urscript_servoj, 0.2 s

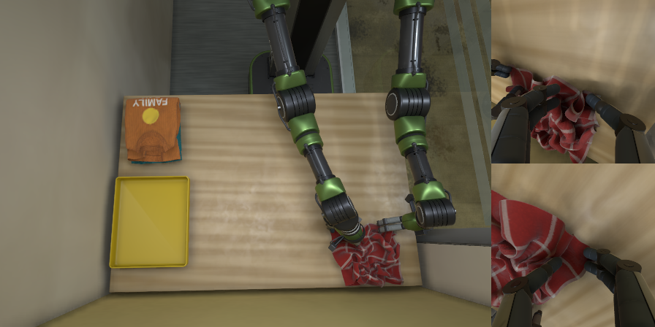R joints -15 61 42 24 -63 146, 812 27 24, 8 7 -99, -69 -72 -10, 32, tips 0 -25 146, 12 24 147, -12 24 147. L joints -1 61 46 -16 -99 -91, 799 186 28, 13 -41 -90, 4 91 -41, 38, tips 0 28 146, 12 -27 147, -12 -27 147. Torso joints 386. Base. Camera 807 -305 1093, -22 2 -97, 3 100 1
servoj([-0.2664, 1.0656, 0.7263, 0.4219, -1.1021, 2.5423]) # right
rq_move(191) # right
set_thumb([0.000, -0.025, 0.146]) # right
set_index([0.012, 0.024, 0.147]) # right
set_middle([-0.012, 0.024, 0.147]) # right
servoj([-0.0117, 1.0602, 0.7957, -0.2818, -1.7198, -1.5869]) # left
rq_move(177) # left
set_thumb([0.000, 0.028, 0.146]) # left
set_index([0.012, -0.027, 0.147]) # left
set_middle([-0.012, -0.027, 0.147]) # left
set_torso([0.386])
set_base([0.000, 0.000, 0.0000])

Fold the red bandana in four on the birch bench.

servoj([-0.2670, 1.0639, 0.7240, 0.4221, -1.0969, 2.5409]) # right
servoj([-0.0109, 1.0591, 0.7926, -0.2791, -1.7161, -1.5862]) # left
rq_move(169) # left
set_thumb([0.000, 0.032, 0.146]) # left
set_middle([-0.012, -0.028, 0.147]) # left
set_base([0.000, 0.000, 0.0002])
